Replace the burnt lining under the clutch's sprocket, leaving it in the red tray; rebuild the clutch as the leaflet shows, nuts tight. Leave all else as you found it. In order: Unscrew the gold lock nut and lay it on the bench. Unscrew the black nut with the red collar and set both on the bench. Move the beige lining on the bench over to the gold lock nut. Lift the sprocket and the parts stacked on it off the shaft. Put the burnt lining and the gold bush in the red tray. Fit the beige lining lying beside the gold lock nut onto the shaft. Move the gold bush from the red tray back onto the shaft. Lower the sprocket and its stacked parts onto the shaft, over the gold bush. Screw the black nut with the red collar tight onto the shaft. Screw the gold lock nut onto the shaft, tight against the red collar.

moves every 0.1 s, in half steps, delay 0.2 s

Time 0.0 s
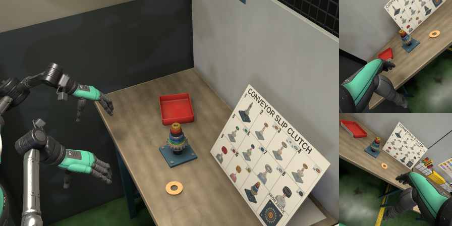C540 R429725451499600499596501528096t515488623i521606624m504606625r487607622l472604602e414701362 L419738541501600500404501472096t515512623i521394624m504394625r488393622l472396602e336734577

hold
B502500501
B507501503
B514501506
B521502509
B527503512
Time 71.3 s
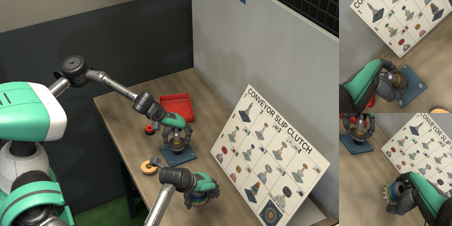C540 R508764462499600499572501569069t515506625i521591625m504591625r488584622l472586609e452728370 L493764530500600500403500475053t515488624i524420625m506420625r490459559l478459554e401715577

L498430499
L498428499l500500499e496470493
L498426499e497468489
L498428506500498500500e497472491
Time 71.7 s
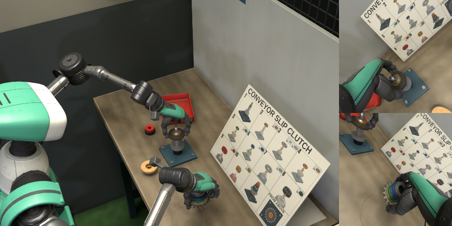C540 R508764462500600499572501569069t515506625i521591625m503590626r488584622l472586609e452728370 L492752530500600500403500475052t515488624i524420625m506420625r490457557l478458552e401711577

L498450535500490500500e489482501
L497476568500480500500
L496502597500472500500
L497512608501468498500
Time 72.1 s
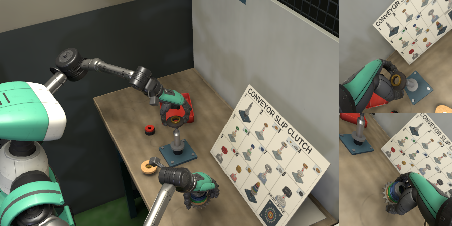C540 R507764462500600500572501569069t515506625i521591625m503590626r488584622l472586609e452728370 L492740534500600500404500471052t515488624i524420625m506420625r490457557l478459551e400706575

L496520613502468501500e472512525
L494520611502468501500e475510522
L496518612500468500500e478510518
L496520612500468500500e481512515
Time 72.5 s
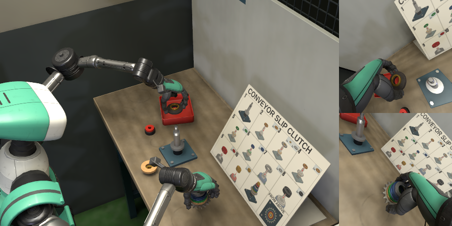C540 R508764462499600499572501569069t515506625i521591625m503590626r488584622l472586609e452728370 L492743553500600500412500453052t515488624i524420625m506420625r490457557l478459551e394708580

Rt501536494i500476499 L495530607500472500500e483516516
L495542601502478499500e485524516
L496556591502488499500e487528517
L496562578e485528516
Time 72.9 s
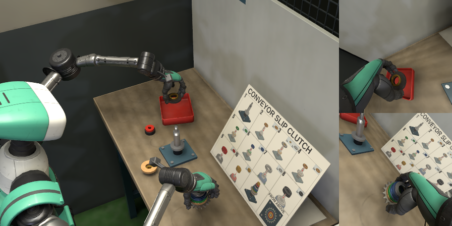C540 R507764462500600499572501569069t515506625i521591625m503590626r488584622l472586609e452728370 L491747575500600499424499436052t515488624i524420625m506420625r490457557l478459551e390710584

L495560553500498500500e490524512
L496546526
L498526508
hold
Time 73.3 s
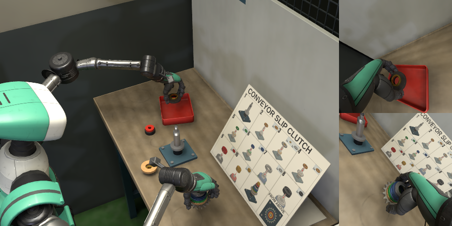C540 R507764462500600499572501569069t515506625i522591625m503590626r488584622l472586609e452728370 L490761592500600500428500431052t515488624i524420625m506420625r490457557l478459551e387716587

hold
hold
hold
L502514499
L505532497
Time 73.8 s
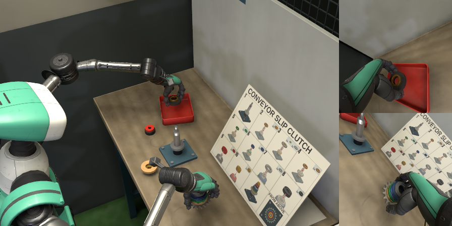C540 R507764462500600499572501569069t515506625i522591625m503590626r488584622l472586609e452728370 L490763592500600500428500431052t515488624i524420625m506420625r490457557l478459551e387717587

L502548499t502485498m500507499r499499499
L500550500
L498540499
L498526499
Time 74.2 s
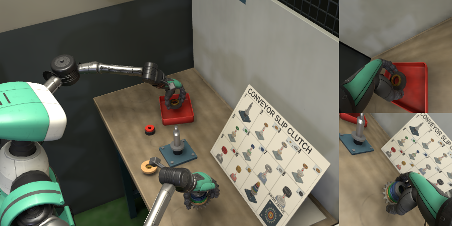C540 R508764462500600499572501569069t515506625i522591625m503590626r488584622l472586609e452728370 L491769592500600500428500431052t515488624i524420625m506420625r490457556l478459551e388719587

L498516499
L498512499
L498508499
hold
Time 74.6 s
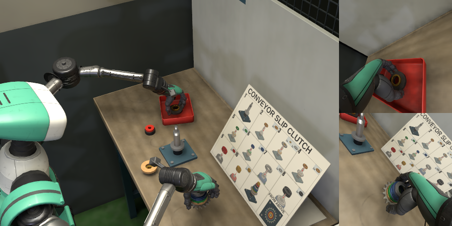C540 R508764462500600499572501569069t515506625i522591625m503590626r488584622l472586609e452728370 L491775592500600500428500431052t515488624i524420625m506421625r489457556l478459551e388722588

hold
L500500500500500500500
hold
hold
hold
